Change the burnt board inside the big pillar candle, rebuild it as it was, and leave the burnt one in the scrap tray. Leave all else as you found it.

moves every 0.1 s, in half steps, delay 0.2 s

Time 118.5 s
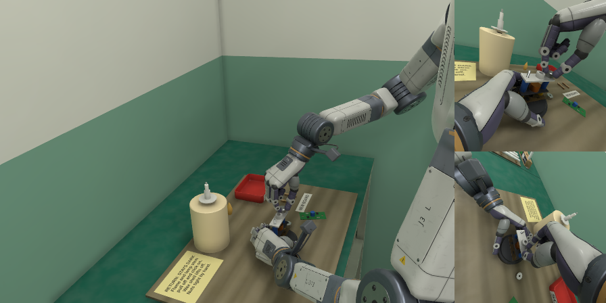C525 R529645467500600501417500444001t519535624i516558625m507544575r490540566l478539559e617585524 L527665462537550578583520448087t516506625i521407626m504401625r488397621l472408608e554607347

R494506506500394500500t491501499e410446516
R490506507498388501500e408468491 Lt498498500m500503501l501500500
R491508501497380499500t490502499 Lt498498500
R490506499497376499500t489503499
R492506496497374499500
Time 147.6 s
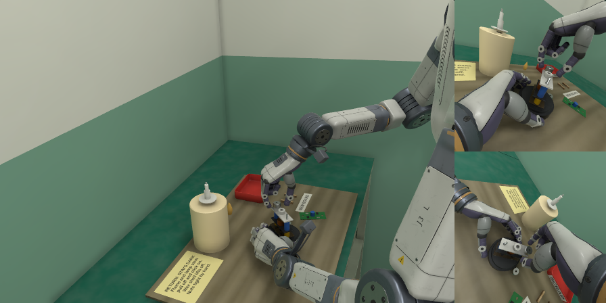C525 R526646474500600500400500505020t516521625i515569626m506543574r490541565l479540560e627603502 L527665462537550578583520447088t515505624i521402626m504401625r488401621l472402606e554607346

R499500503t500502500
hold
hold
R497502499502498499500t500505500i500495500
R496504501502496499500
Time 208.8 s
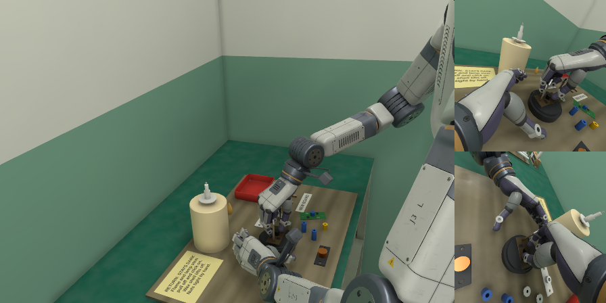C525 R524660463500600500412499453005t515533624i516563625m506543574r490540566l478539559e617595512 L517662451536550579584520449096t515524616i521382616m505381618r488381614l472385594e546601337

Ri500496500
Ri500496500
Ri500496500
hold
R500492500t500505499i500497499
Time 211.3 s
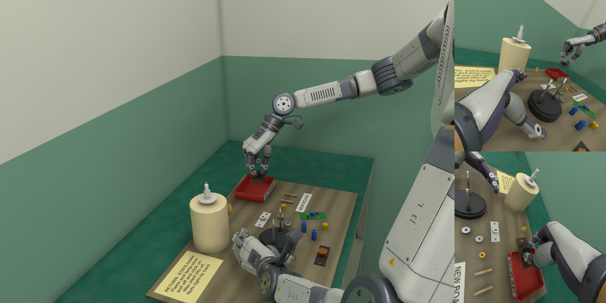C525 R515647522500600499412499453002t515534624i516557625m506545563r490542556l478542550e613579528 L517662451536550579584520449096t515524616i521382616m505381618r488381614l472385594e546601337

R496542534
R498526516
R499512506
hold
hold
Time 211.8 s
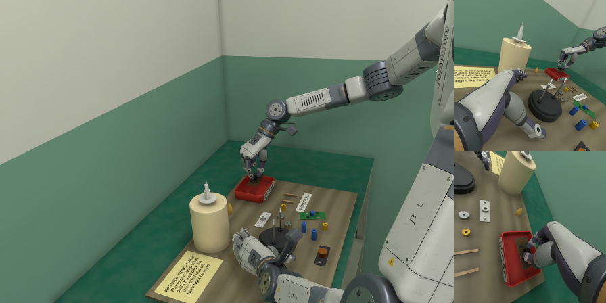C525 R514657532499600500411499454002t515534624i516557625m506545563r490542556l478542550e607581525 L517662451536550579584520449096t515524616i521382616m505381618r488381614l472385594e546601337

hold
hold
R503520501498504501500
R504540499498508504500
R506550498496510505500
R504540499497510507500
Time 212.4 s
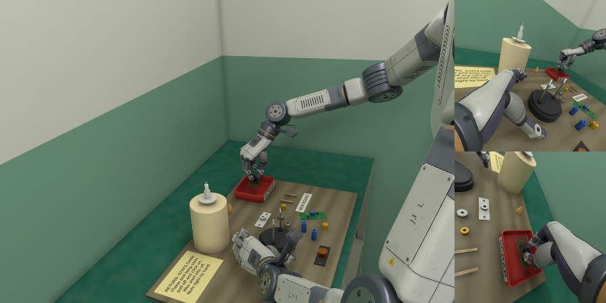C525 R514661532498600499410498456002t515534624i516557625m506545563r490542556l478542550e607583523 L517662451536550579584520449096t515524616i521382616m505381618r488381614l472385594e546601337

R503526501
R502516499501504502500
hold
hold
hold
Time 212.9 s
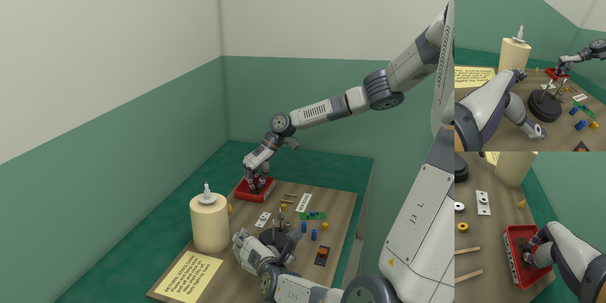C525 R514667532496600499408495461002t515534624i516557625m506545563r490542556l478542550e607586520 L517662451536550579584520449096t515524616i521382616m505381618r488381614l472385594e546601337

hold
R501502502t501507498i501492497r500501500
Rt500502499i500497499
R500502500t500499500i500501500r500499500
Rt500497500i499504500r500499500
Rt500496500i499505500
Rt500493500i499509500m500498503r500499504l501498502
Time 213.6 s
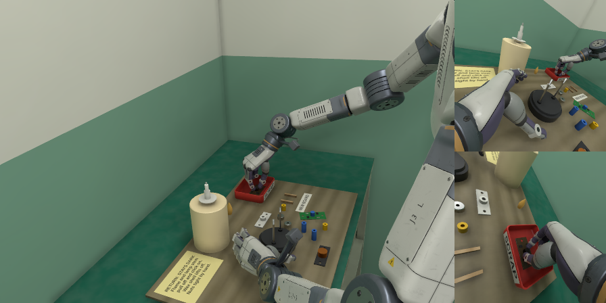C525 R514667532496600499408495461004t515532624i516558625m506545563r490542556l478542550e607586520 L517662451536550579584520449096t515524616i521382616m505381618r488381614l472385594e546601337

Rt500496500i499507500m500498505l501498505
Ri500504500m500499508r500499507
hold
R500494500m500500504r500500504l500499504
R500480500m500500502r500500502l500499504e507488514
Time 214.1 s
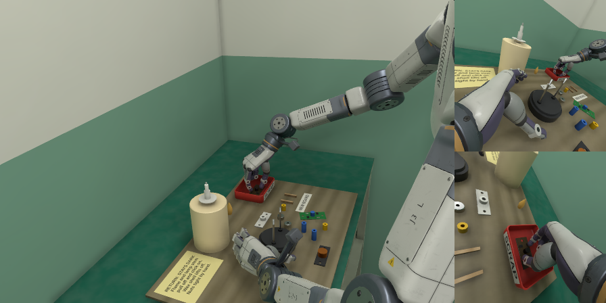C525 R514667532496600499408495461013t515527624i515567625m506543569r490540562l479540555e607586520 L517662451536550579584520449096t515524616i521382616m505381618r488381614l472385594e546601337

R500464500m500500502r500500502e515482523
R500446500m500500502e521476529
R512450490499508498500m500501502r500500501
R534472471499524498500
R552496452499536498500
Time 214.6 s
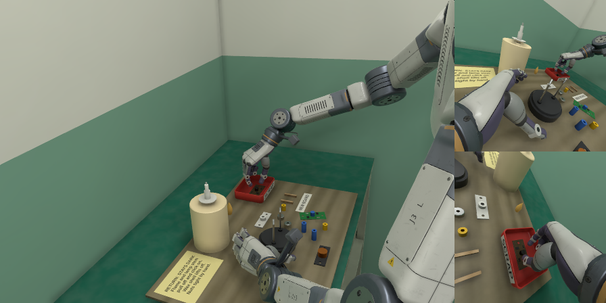C525 R514659532495600499408495461013t515527624i515567625m506543573r490540565l478539559e612582526 L517662451536550579584520449096t515524616i521382616m505381618r488381614l472385594e546601337

R559502444499540498500
R558500443497540499500
R557502441497540499500
R555502442499542498500
R555504445499542498500
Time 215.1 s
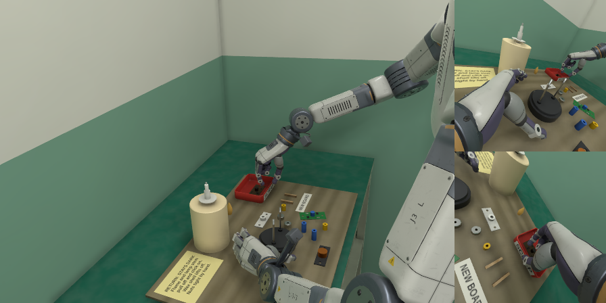C525 R527657520497600499401497489014t515527624i515567625m506544574r490540566l478539559e631582527 L517662451536550579584520449096t515524616i521382616m505381618r488381614l472385594e546601337

R556506447499542498500
R556508447499542498500
R557510448501542497500
R556514447501542497500
R554518450502542499500
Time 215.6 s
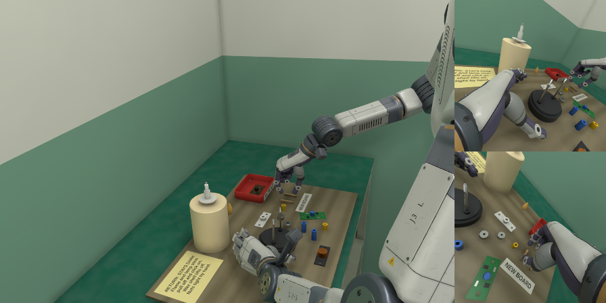C525 R541659507498600499403498524014t515527624i515567625m506544574r490540566l478539559e647592514 L517662451536550579584520449096t515524616i521382616m505381618r488381614l472385594e546601337

R549520454502542499500
R541520461501540497500
R529516471501540497500
R516512485501532497500
hold
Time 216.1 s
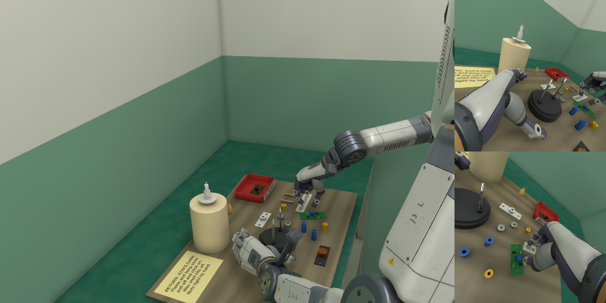C525 R553663496499600500417499556014t515527624i515567625m506544574r490540566l478539559e655602493 L517662451536550579584520449096t515524616i521382616m505381618r488381614l472385594e546601337

R502502499500506500500
hold
R500500500500500500500
hold
hold
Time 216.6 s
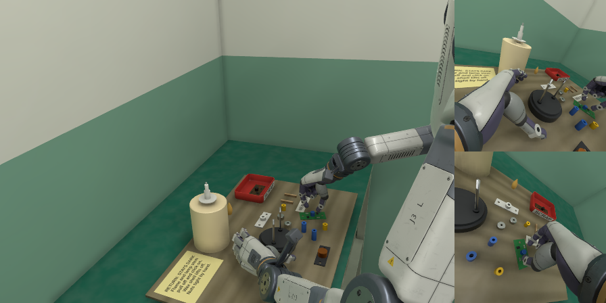C525 R554664494499600500425500566014t515527624i515567625m506544574r490540566l478539559e655603489 L517662451536550579584520449096t515524616i521382616m505381618r488381614l472385594e546601337

hold
R501510502500498500500t500504500i500496500
R499520503
R499524503500498500500i500496500
R498518501t500503500i500496500
R500510500i500496500
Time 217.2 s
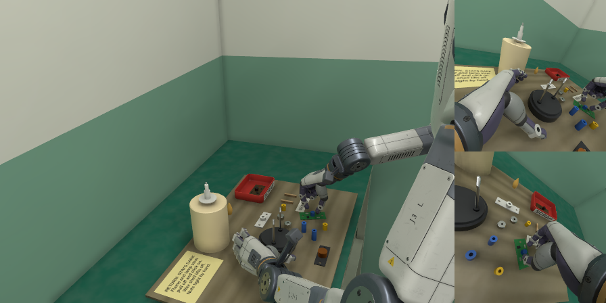C525 R554666495500600500424500565009t515530624i515564625m506544574r490540566l478539559e655603489 L517662451536550579584520449096t515524616i521382616m505381618r488381614l472385594e546601337

Rt500503500i500495500
Rt500503500i500495500
Ri501495500
Rt501500500i500498499
Rt501505499i501495498m500500499r500500499l501501499
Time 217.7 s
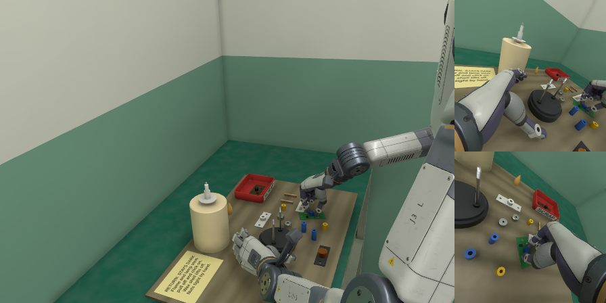C525 R554668495500600500424500564003t515533624i516558626m506544574r490540566l478539559e655604488 L517662451536550579584520449096t515524616i521382616m505381618r488381614l472385594e546601337

Rt501510497i502491496m500500497r500500497l501500497
Rl501501497
Rt500510497i501491497m500500497r500500497
R500492500m500500497r500500497l501500498
R500480500i501490497m500500497l500500498
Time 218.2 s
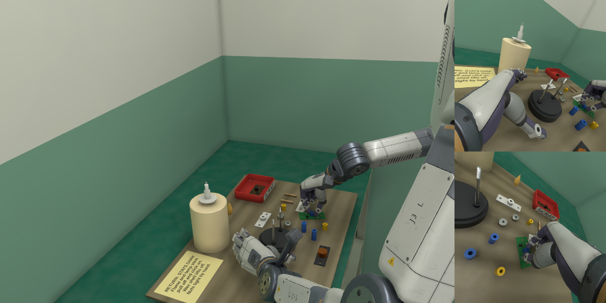C525 R554668495500600500424500564001t516534624i517557625m506544572r490540563l479539556e655604488 L517662451536550579584520449096t515524616i521382616m505381618r488381614l472385594e546601337

R499464498500494500500m500500497r500500497l500500498
R498452497500484500500
R494442494500472500500t501510497m500500497r500501497l500501498e504476557
R488434489500464500500
R480432480500460500500
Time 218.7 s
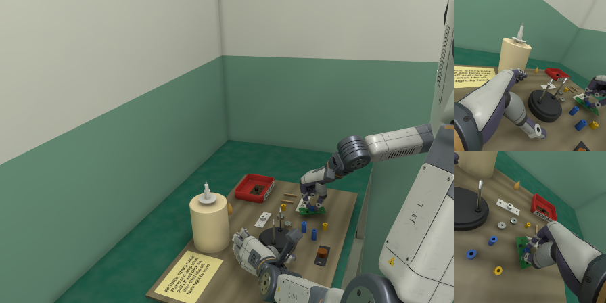C525 R554660494500600500419499559001t515534624i516556625m507544568r490540559l479540554e656601494 L517662451536550579584520449096t515524616i521382616m505381618r488381614l472385594e546601337

R473436470499458498500m500500497r500501498l500501498
R464444464499458498500
R461454459500458500500m500501498
R456464455498458501500m500501499r499501499
R454470451498458501500
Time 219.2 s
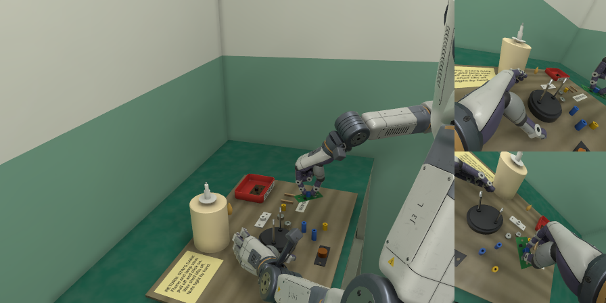C525 R548645488500600501404500529001t515534624i516556625m507544564r490542556l478541551e650596507 L517662451536550579584520449096t515524616i521382616m505381618r488381614l472385594e546601337

R450476449500458500500
R449484447500458500500
R448490446500458500500
R448496446498458501500
R450500449498458501500
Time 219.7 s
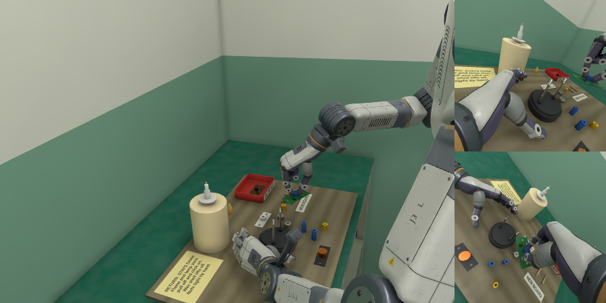C525 R536639476500600501400500493002t515534624i516556625m507545563r489542556l478541551e634597511 L517662451536550579584520449096t515524616i521382616m505381618r488381614l472385594e546601337

R453504454498460501500
R463504462500462500500
R474506472500466500500
R486504485500474500500
R494502494
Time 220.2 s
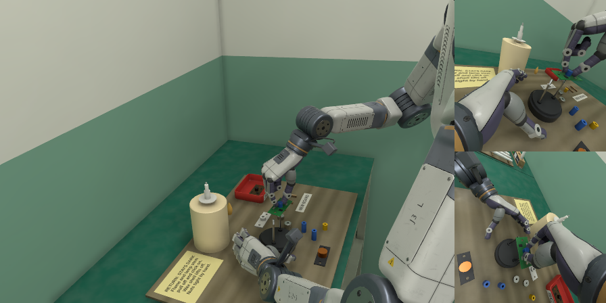C525 R525640464500600501408500460002t515534624i516556625m507545563r489542556l478541551e619595513 L517662451536550579584520449096t515524616i521382616m505381618r488381614l472385594e546601337

hold
hold
hold
hold
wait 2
R503506501498498501500
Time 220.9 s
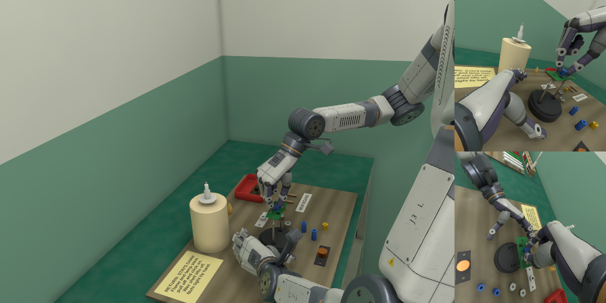C525 R524640463499600500412500452002t515534624i516556625m507545563r489542556l478541551e617595513 L517662451536550579584520449096t515524616i521382616m505381618r488381614l472385594e546601337

R504512502497498502500
R504516502497498502500
R501514502
R500512500
R499512498
R499508498t502511497r500501500
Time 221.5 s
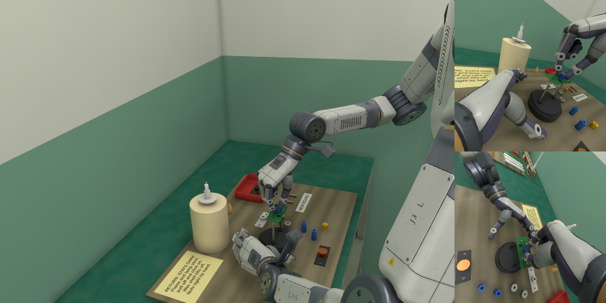C525 R524643463498600498413498451002t515534624i516556625m507545563r489542556l478541551e619595513 L517662451536550579584520449096t515524616i521382616m505381618r488381614l472385594e546601337

R500504500
hold
hold
R500520500
R500542500
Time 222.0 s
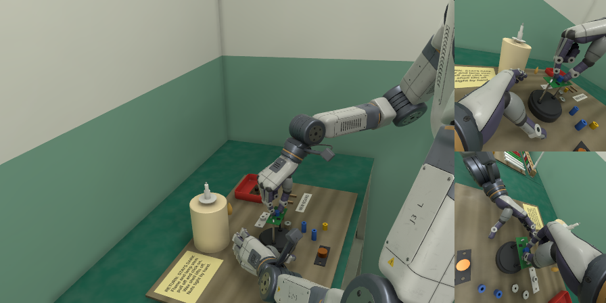C525 R524644463498600498413498451002t515534624i516557625m507545563r490543556l478541551e619595513 L517662451536550579584520449096t515524616i521382616m505381618r488381614l472385594e546601337

R500564500
R500568500
R500558500
R500538500
R500518500
